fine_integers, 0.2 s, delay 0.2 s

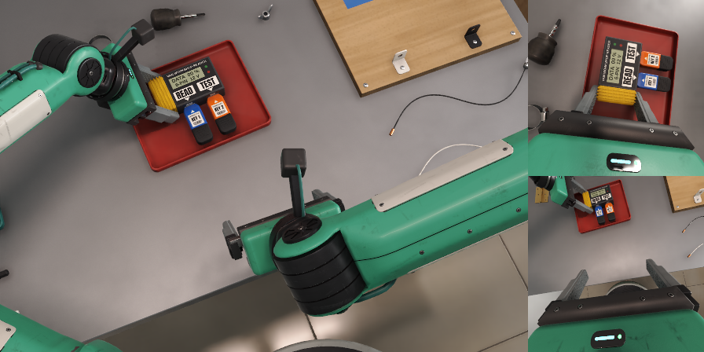R 343 216 980, 43 28 -86, 54 -84 0, 110. L 540 443 823, 30 -40 -87, -80 -60 0, 65. Camera 128 186 1740, 32 7 -94, 22 -98 1
34275,21581,97980,-27672,-8138,-7719,11000,53979,44333,82294,25326,-12608,6762,6480

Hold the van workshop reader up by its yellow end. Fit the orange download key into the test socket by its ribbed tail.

34306,21620,97947,-27668,-8138,-7721,11000,53899,44282,82060,25318,-12599,6753,7980
